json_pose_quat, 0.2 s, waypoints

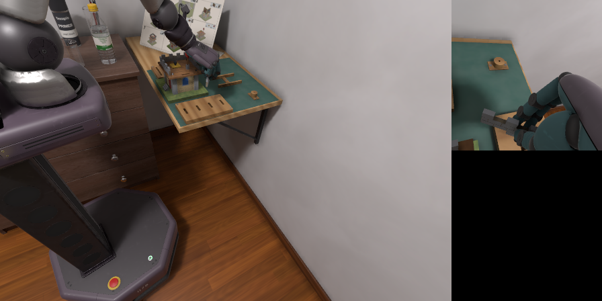R 514 11 908, 21 16 -96, 66 -75 2, 2, tips 14 37 124, 25 53 126, 6 55 125, -10 42 56, -22 42 51. Base. Camera 68 -573 1293, 48 49 -73, 77 -63 9
{"arm": {"position": [0.514, 0.011, 0.908], "rotation": [0.038, -0.926, -0.353, -0.130], "gripper": 0.002, "thumb": [0.014, 0.037, 0.124], "index": [0.025, 0.053, 0.126], "middle": [0.006, 0.055, 0.125], "ring": [-0.010, 0.042, 0.056], "little": [-0.022, 0.042, 0.051]}, "base": [0.000, 0.000, 0.000]}

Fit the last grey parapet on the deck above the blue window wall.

{"arm": {"position": [0.496, 0.038, 0.917], "rotation": [0.014, -0.972, -0.193, -0.134], "gripper": 0.000, "thumb": [0.016, 0.048, 0.120], "index": [0.023, 0.047, 0.123], "middle": [0.006, 0.050, 0.123], "ring": [-0.011, 0.042, 0.056], "little": [-0.021, 0.041, 0.052]}}
